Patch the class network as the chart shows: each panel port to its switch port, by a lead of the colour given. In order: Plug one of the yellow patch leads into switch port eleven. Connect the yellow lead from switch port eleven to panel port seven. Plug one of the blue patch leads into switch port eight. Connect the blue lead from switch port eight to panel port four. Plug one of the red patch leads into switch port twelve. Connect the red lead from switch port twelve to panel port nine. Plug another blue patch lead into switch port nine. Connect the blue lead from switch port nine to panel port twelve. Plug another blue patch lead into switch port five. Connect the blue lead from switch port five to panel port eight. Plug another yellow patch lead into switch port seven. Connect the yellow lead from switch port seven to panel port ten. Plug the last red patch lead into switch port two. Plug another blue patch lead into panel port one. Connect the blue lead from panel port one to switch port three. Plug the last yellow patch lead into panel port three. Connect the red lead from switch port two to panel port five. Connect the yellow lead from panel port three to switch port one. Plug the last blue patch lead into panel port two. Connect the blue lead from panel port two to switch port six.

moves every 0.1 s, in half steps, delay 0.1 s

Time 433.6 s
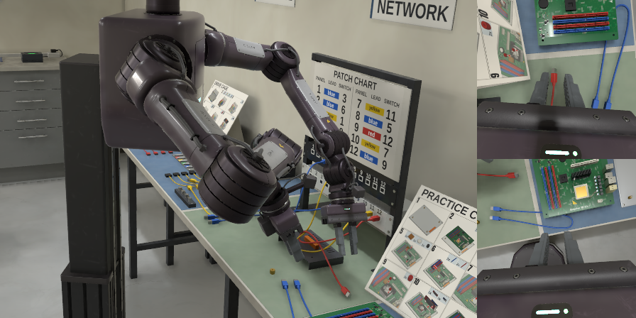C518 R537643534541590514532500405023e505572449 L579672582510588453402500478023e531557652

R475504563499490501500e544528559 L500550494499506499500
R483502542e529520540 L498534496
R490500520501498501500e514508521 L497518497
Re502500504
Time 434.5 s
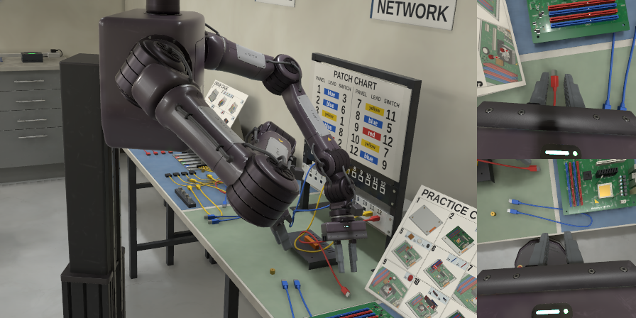C518 R533644545539591516537500407023e511577459 L579681581510587452402500481023e532563647

L496510504506496478500e488514513
L493516505509496473500e480526519
L495516506510494468500e482524516
L493518507510494468500
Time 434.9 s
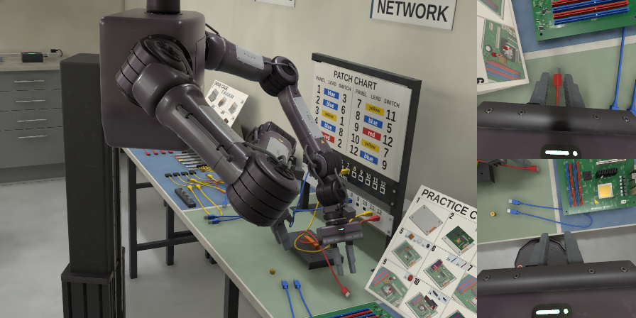C518 R533644544539591516537500407023e511577459 L579684582525587457404517479023e529567651

L496518507510494468500
L496520504510494471500e484532499
L496520504509494476500e480538498
L496522502506496484500e485534492
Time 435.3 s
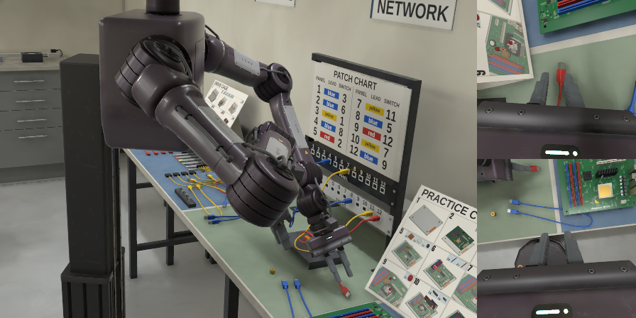C518 R533643545539591516537500407023e511576459 L578688583546582465411540477023e525573652

L497524500502498491500e495526485
L499520499
L497516500
hold
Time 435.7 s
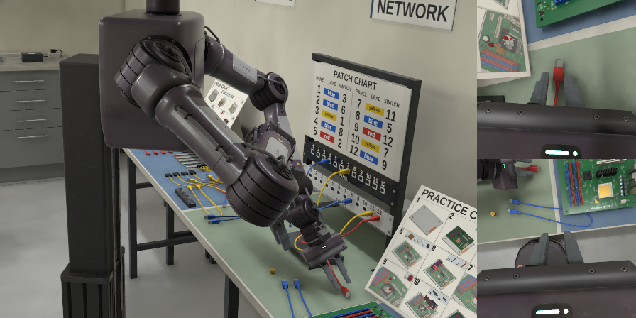C518 R533644545539591516537500407023e511577459 L578693584551580468414545477023e524577650

hold
hold
hold
L499500499500500500477
hold
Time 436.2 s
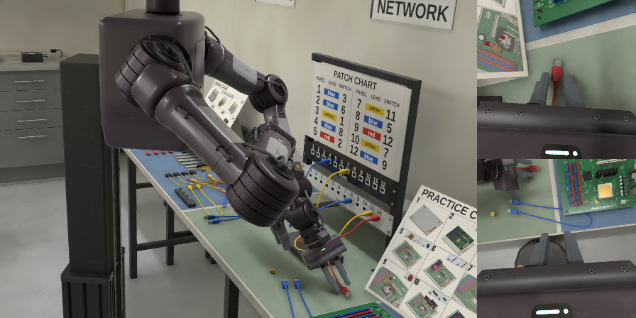C518 R533643545539591516537500407023e511577459 L578694584551580468414545477023e524578649

hold
hold
hold
hold
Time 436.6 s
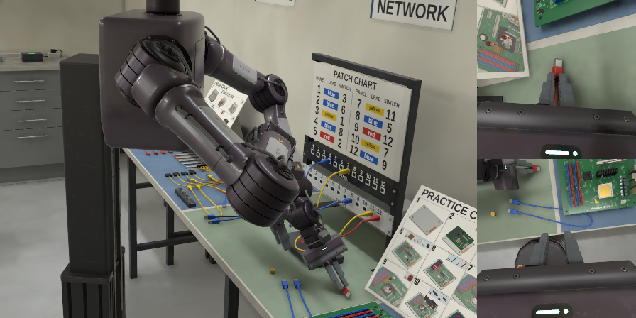C518 R533643545539591516537500407023e511577459 L578693584551580468414546476000e524577650

hold
hold
L497496500
hold
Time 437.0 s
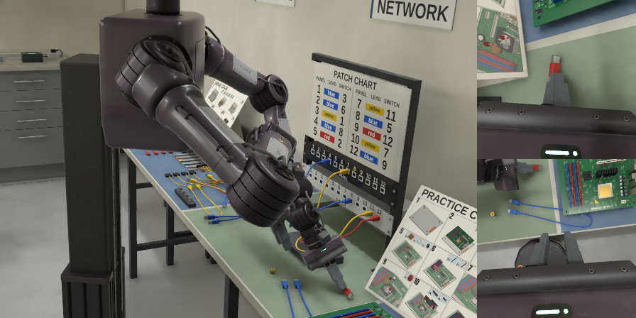C518 R533644544539591516537500407023e511577459 L578694583551580468414545477000e524578649

hold
hold
hold
L499498499500500500527
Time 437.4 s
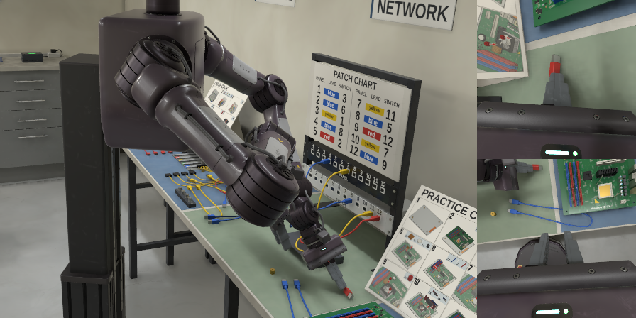C518 R533644545539591516537500407023e511577459 L578694584551580468414545477000e524577649

hold
L497498500
hold
hold
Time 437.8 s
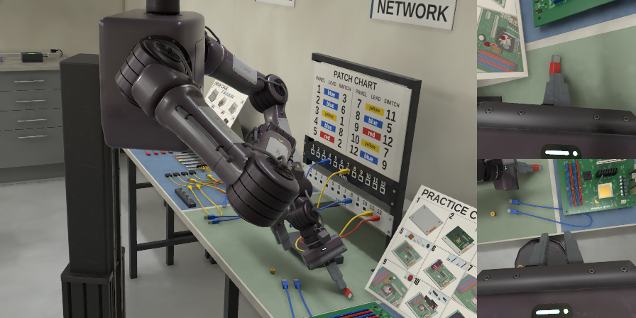C518 R533644545539591516537500407023e511577459 L578694584551580467414545477005e524577650

hold
hold
hold
L499490499
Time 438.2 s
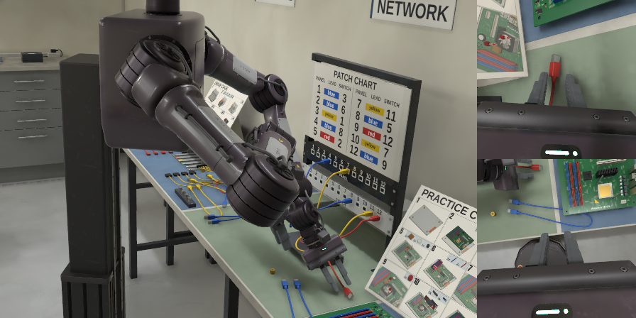C518 R533644545539591516537500407023e511577459 L578694584551580467414545477027e524577650

L499472499497502503500
L499466499493502510500
L496476496487502520500
L495484493480502528500
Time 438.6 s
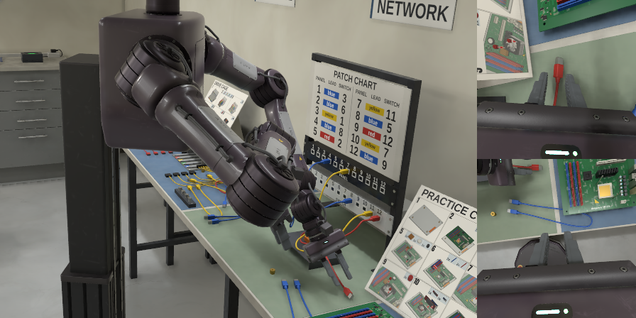C518 R533643545539591516537500407023e511577459 L578689583544582462410537475027e524573653

L495488493479502529500
L495490493476502529500
L495490493476502529500
L495490493477500531500
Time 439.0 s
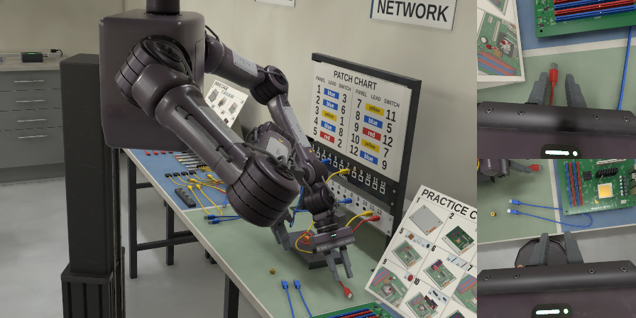C518 R533644545539591516537500407023e511577459 L577686582525581447405511472027e524572654

L494490492477498531500
L495490493479498526500
L496494496482500519500
L496496496489500512500
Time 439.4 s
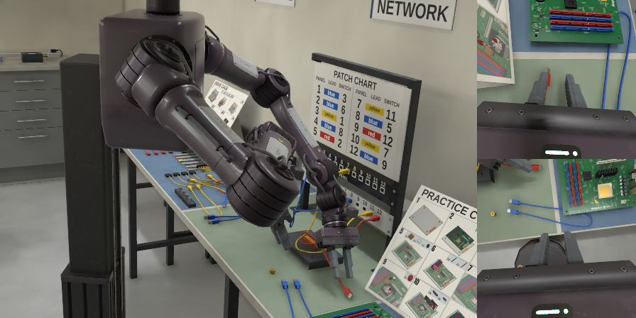C518 R533644545539591516537500407023e511577459 L577685580509575435405487471027e524574652

L496496499
hold
hold
hold
hold
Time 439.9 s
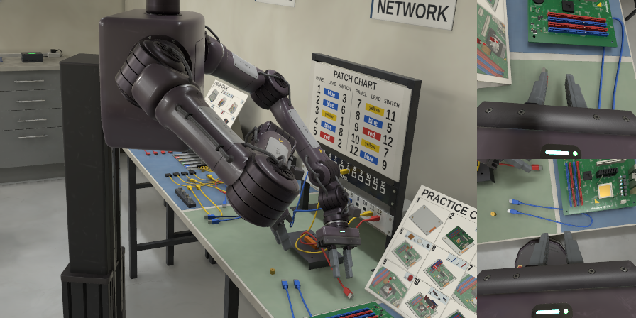C518 R533643545539591516537500407023e511577459 L577684580508574434406484471027e524575652

L499500499e494512497
Le484524499
Le482528499
L497498500e483526498
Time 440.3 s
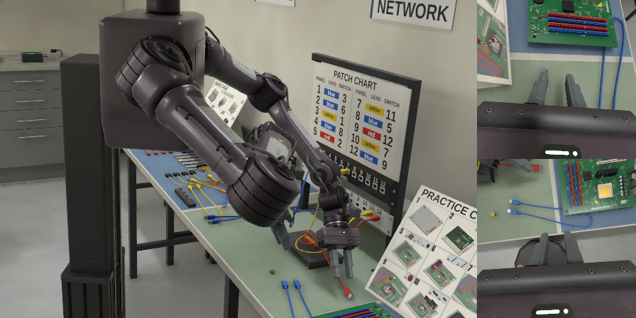C518 R533643545539591516537500407023e511576459 L577685580508574434406484471027e521578652

Le484526496
Le484526494
Le484528491
L499498499e484528488
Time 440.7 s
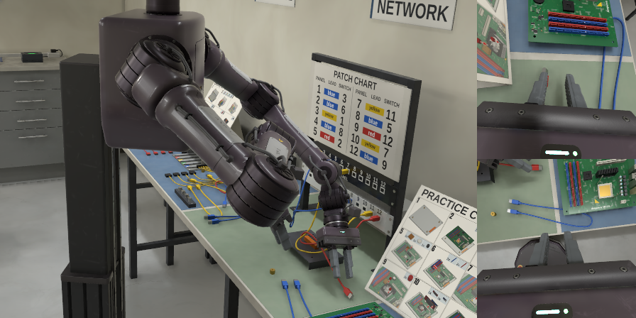C518 R533643545539591516537500407023e511577459 L577685580508574433406484471027e517584652

Le485528487
Le487526485
Le485526484
Le488522484
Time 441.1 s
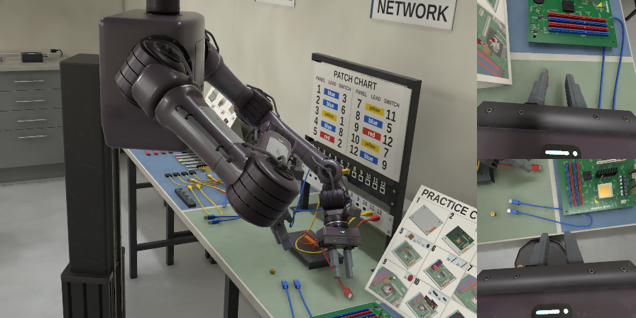C518 R533644545539591516537500407023e511577459 L577685580508574433406484471027e513590650

L497498500
hold
hold
hold
L504514498509500511500
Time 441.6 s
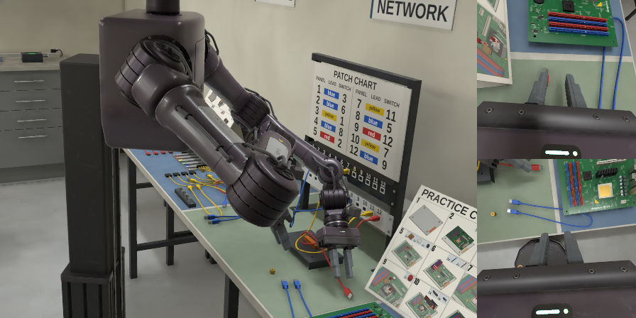C518 R533644545539591516537500407023e511577459 L577685580508574433406484471027e512591650

L510528501514500521500
L513530498512502519500
L508532500508502512500
L506526500504500504500
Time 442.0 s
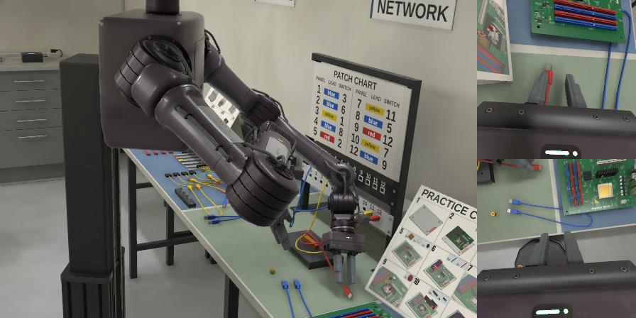C518 R533644545539591516537500407023e511577459 L579691581498579439408475470027e523589633

L501516501
L497506503
hold
hold
